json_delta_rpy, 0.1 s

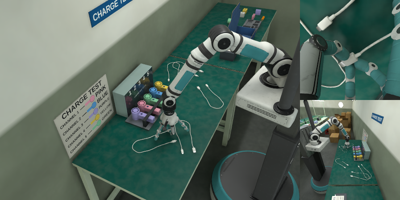R 447 406 25, 0 0 -100, 85 -53 0, 16, tips 0 -15 132, 96 -31 142, 9 13 132, -9 13 132, -98 -32 141. Base. Camera -248 1256 1218, 53 -54 -65, -75 -65 -7

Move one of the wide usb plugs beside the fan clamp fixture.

{"arm": {"position": {"x": 7.5, "y": 11.4, "z": 0.4}, "rotation": {"roll": 0.0, "pitch": 0.0, "yaw": 2.5}, "grip": 0.00, "middle": {"middle_x": -1.0, "middle_y": 0.0, "middle_z": -0.9}, "ring": {"ring_x": 1.0, "ring_y": -0.1, "ring_z": -0.9}}}
